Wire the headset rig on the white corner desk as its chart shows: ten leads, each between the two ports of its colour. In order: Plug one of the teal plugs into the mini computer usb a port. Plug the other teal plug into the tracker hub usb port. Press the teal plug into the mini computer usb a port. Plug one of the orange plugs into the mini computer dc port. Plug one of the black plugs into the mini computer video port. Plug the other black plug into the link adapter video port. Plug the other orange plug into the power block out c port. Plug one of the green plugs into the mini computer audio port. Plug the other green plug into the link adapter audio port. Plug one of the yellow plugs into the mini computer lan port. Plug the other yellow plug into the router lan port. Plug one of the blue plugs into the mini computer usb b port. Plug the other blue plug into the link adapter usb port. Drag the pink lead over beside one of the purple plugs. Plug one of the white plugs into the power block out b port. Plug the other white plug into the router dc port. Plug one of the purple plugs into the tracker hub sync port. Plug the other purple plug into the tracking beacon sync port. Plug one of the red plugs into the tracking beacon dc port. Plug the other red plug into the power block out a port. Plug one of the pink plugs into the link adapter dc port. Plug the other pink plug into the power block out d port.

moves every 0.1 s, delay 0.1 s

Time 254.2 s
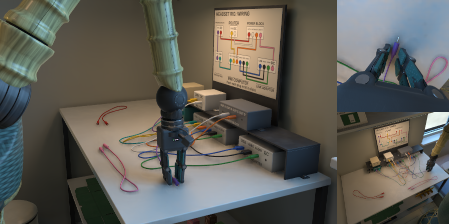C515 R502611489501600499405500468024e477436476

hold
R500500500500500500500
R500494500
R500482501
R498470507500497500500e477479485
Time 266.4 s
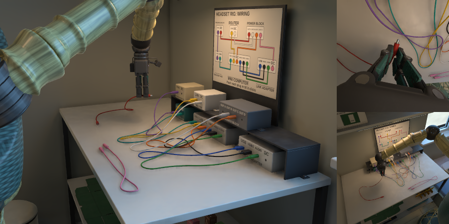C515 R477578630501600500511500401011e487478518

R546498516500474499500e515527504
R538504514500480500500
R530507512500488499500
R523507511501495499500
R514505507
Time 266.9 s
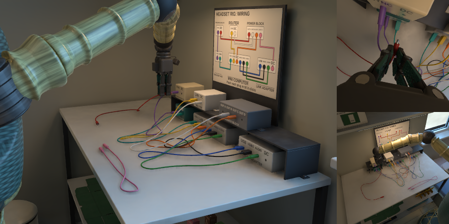C515 R497580638501600500541500409011e492491522

R505502503
R500500501
hold
hold
hold
R506501504
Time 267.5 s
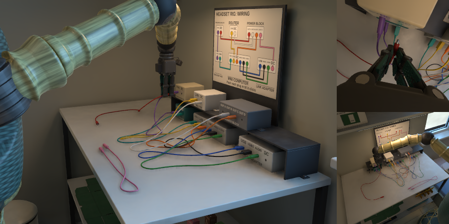C515 R498580639501600501540500409011e492491522

R512501508
R513501508
R511500505
R508499503e502508503
R507499503
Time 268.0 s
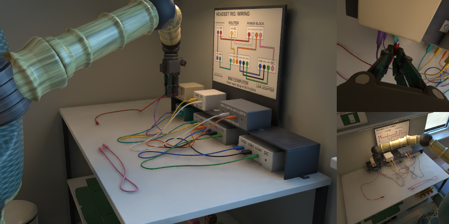C515 R504581642501600501540500409011e492496525

R507501503
R506500503
R507500504
R508500504
R507500504
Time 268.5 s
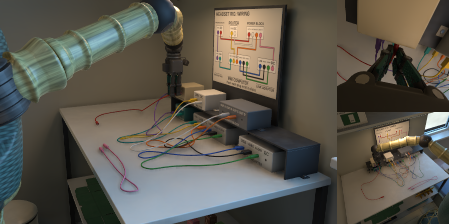C515 R506581643500600500540500408011e491498526

R505500503
hold
hold
R501500501
R499500500
R498500500
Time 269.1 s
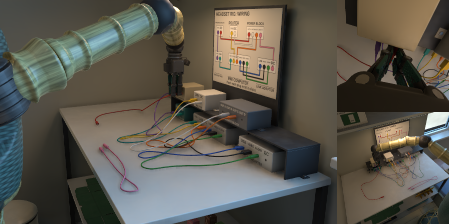C515 R507581643501600500540500408011e491498526

hold
hold
R498500500499500500510
R498500501
hold
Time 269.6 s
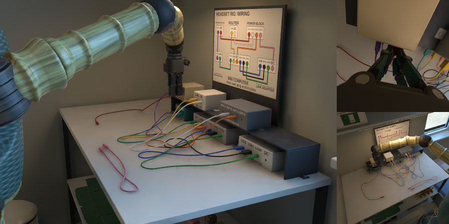C515 R506581643501600500540499408021e491498527

R500499499
R498494498
R493485497501501500500
R482483495501506500500
R469490492500513500500e496479493
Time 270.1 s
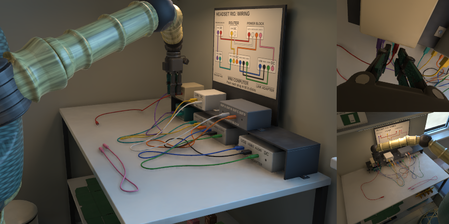C515 R504577642501600501539500408021e490493525

R458498491500519500500e493478494
R452502490500522500500e489476496
R449503490500523500500e485475499
R448506493500524501500e481478504
R449510495500525501500e478482508
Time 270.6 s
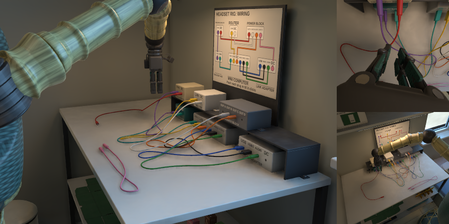C515 R480577637502600501502501400021e483480523

R450514497500525501500e476486511
R450515498500524500539e474488513
R450517499500524500500
R451518501500524500500
R451519502500524501500
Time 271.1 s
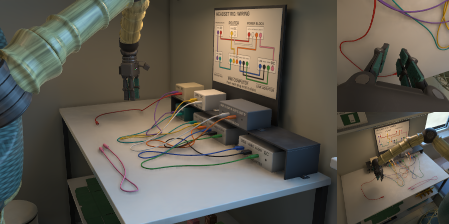C515 R453585635502600500457501410055e468473531

R452520503500524501500e467497518
R452520502500524500500e466499519
R455520502500522500500e465499517
R458518502501521500500e466500516
R465514502501517500500
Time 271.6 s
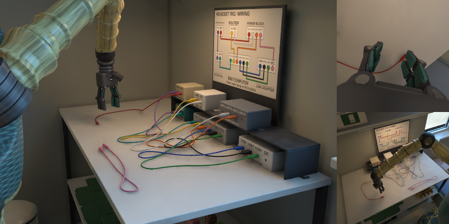C515 R428596636502600499423501436060e449472540

R474510501500513500500e483503509
R484507501500508500500e495505505
R494504500e500503502
hold
hold
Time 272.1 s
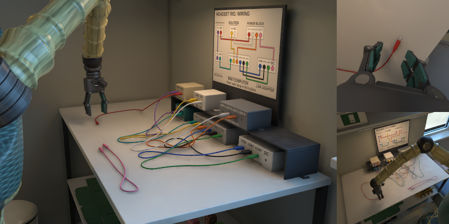C515 R418600636502600499413501450060e444473543

R499499500
hold
R500501500500500501471
R499510499
R499520498500500500500e505513505
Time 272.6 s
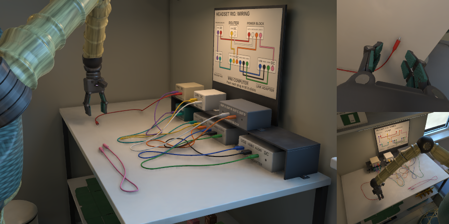C515 R418602636501600499413500450048e444474543

R498523498e505515506
R499519499e503512506
R500512500
R500508500
R500505499
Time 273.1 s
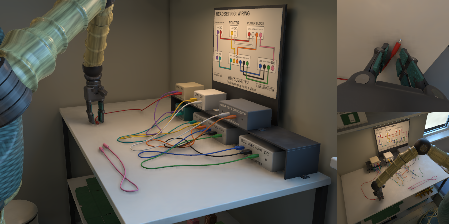C515 R417611636501600499413501450031e446480546

hold
hold
R500501500500500500469
hold
hold
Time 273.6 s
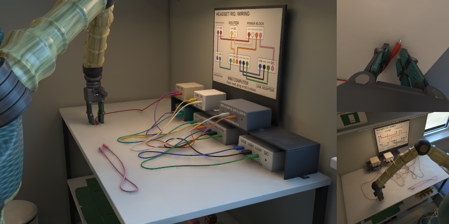C515 R417611636501600499413500450017e446480546

hold
hold
hold
R500494499
R501482498
R505472494500498500500
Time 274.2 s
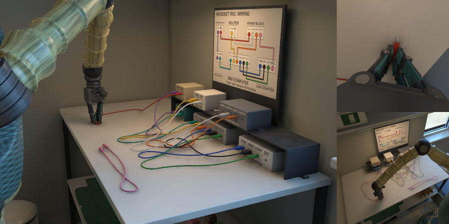C515 R417609636501600499413500450011e446477545

R512468486500496500500e514478481
R521472476499494500500e523477475
R530478467499491500500e529476470
R534482461499489500500e533477466
R535483459500488500500e534479463
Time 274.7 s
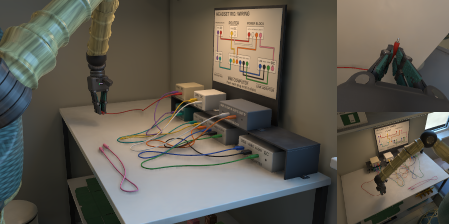C515 R428595624502600500420501441011e458464531

R535484459499488500500e533481462
R535484459499489500500e532483461
R536485460499489500500e533486460
R537485460499488500500e533488458
R538486460499488500500e532491457
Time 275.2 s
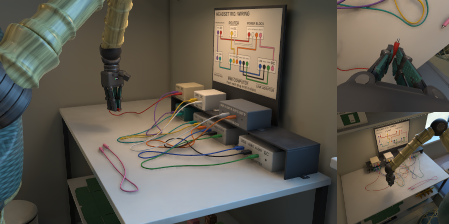C515 R447586603502600500434501424011e476455509

R539486461499487500500e531493455
R539487462499487500500e531496455
R540488462499487500500e530499454
R541489463499487500500e529501453
R542490464499486500500e528504453
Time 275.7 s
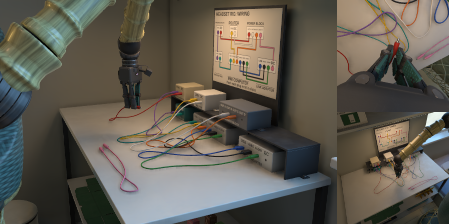C515 R469579582501600501455501411011e493453484

R543491465499486500500e527507454
R543493466499486500500e526509454
R545494468499484500500e524512455
R547495469499482500500e523515456
R548496473499481500500e522518459
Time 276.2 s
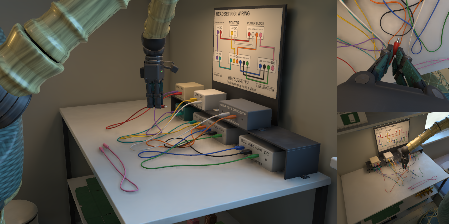C515 R492575564501600500481501402011e507459458

R550497477500478499500e521521464
R552501484500475499500e519523473
R552505492499472499500e519526482
R547509499499474499500
R539512503500480499500
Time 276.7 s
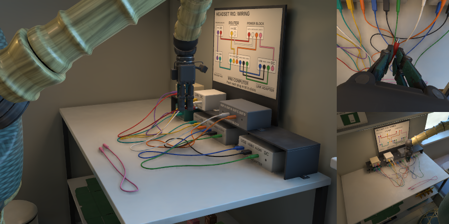C515 R520575556501600501526500404011e518472445

R530512505500488499500
R523509507
R515506507e504508506
R506502504501500499500
hold
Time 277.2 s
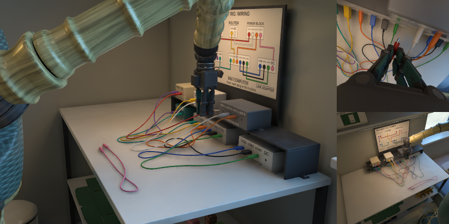C515 R533580559501600500540500408011e521478447

R499499500
hold
hold
hold
R506500504
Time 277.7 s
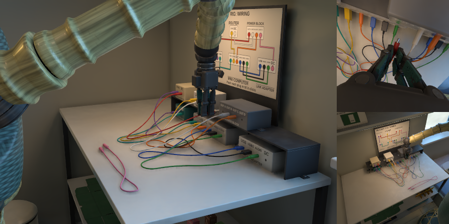C515 R533580559502600501540500409011e521478447

R511500507499500501500
R512500508
R510500506
R508498504
R507499503
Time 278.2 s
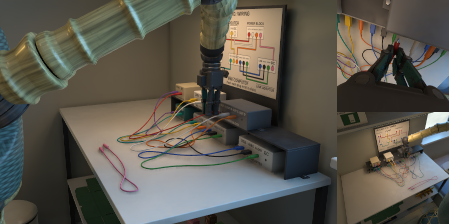C515 R538581562500600500540500408011e521479451

R507500503
R506500503
R507500504
R508500504e502505501
R507500504501499499500
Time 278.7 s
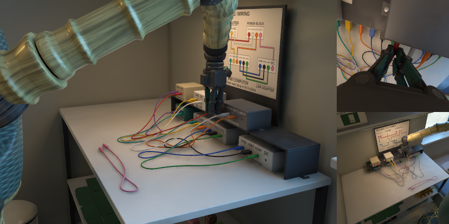C515 R541580563500600499540500408011e522481453

hold
hold
R501500501
R498500500
hold
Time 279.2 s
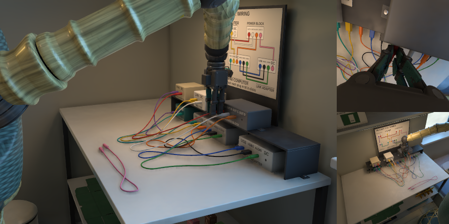C515 R541580563501600500541500409011e522481452

hold
R498500500500500500510
hold
hold
hold
